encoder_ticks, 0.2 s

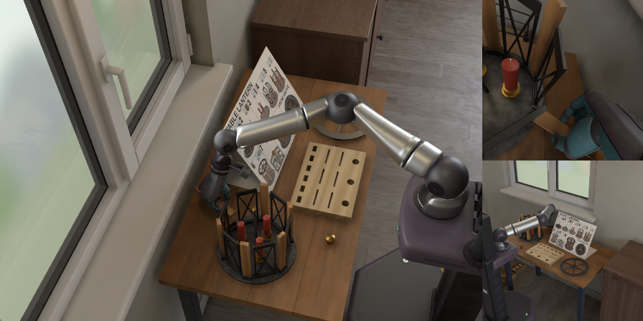R joints 25 82 72 55 -55 62 -34, 693 81 74, -18 -14 -97, 53 82 -22, 9, tips 15 30 124, 15 64 125, 6 45 63, -10 43 56, -22 41 51. Torso joints 594. Base. Camera 241 1118 1631, 22 -60 -77, -96 -28 -5
2334,2978,2866,2672,1417,2749,1660,9,15,30,124,15,64,125,6,45,63,-10,43,56,-22,41,51,594,0,0,2048

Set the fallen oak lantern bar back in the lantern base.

2350,2961,2869,2690,1423,2756,1669,0,17,53,116,19,41,116,6,45,63,-10,43,56,-21,41,51,594,0,0,2048
